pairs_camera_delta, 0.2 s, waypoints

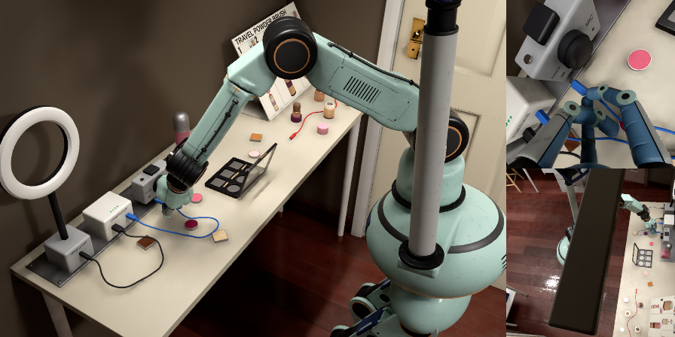R -226 94 1391, -31 40 86, 80 60 1, 13, tips 0 28 101, 8 -3 140, -6 -2 139. Base. Camera 1084, 0 -80 -60

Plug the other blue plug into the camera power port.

position x=+0 y=+0 z=+0 grip=+2 thumb thumb_x=+0 thumb_y=+0 thumb_z=-1 index index_x=-16 index_y=-1 index_z=-10 middle middle_x=+15 middle_y=-2 middle_z=-10 | base forward=+0 left=+0 turn_left=+0.0
